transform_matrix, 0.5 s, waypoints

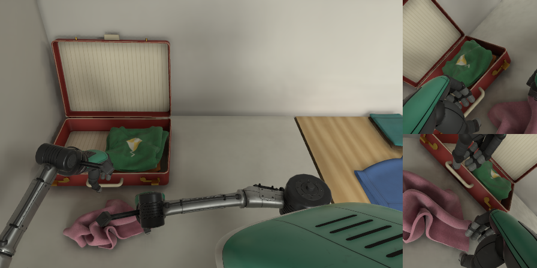R 495 232 30, 0 0 -100, 100 10 0, 30, tips 14 24 124, 21 69 125, 4 69 125, -13 70 121, -27 72 109. L 590 344 103, 1 -1 -100, -93 36 -1, 30, tips 15 -25 124, 21 -69 125, 4 -69 126, -13 -70 122, -27 -71 109. Base. Camera -8 182 769, 75 -14 -65, -15 -99 4
right matrix: -0.099 0.995 0.004 0.495 0.995 0.099 -0.001 0.232 -0.001 0.004 -1.000 0.030; gripper: 0.030; thumb: 0.014 0.024 0.124; index: 0.021 0.069 0.125; middle: 0.004 0.069 0.125; ring: -0.013 0.070 0.121; little: -0.027 0.072 0.109
left matrix: -0.361 -0.933 0.007 0.590 -0.933 0.361 -0.006 0.344 0.003 -0.009 -1.000 0.103; gripper: 0.030; thumb: 0.015 -0.025 0.124; index: 0.021 -0.069 0.125; middle: 0.004 -0.069 0.126; ring: -0.013 -0.070 0.122; little: -0.027 -0.071 0.109
base: 0.000 0.000 0.000

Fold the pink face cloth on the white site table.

right matrix: -0.099 0.995 0.006 0.507 0.995 0.099 0.000 0.237 0.000 0.006 -1.000 0.021; thumb: 0.015 0.024 0.124
left gripper: 0.029; thumb: 0.015 -0.024 0.124
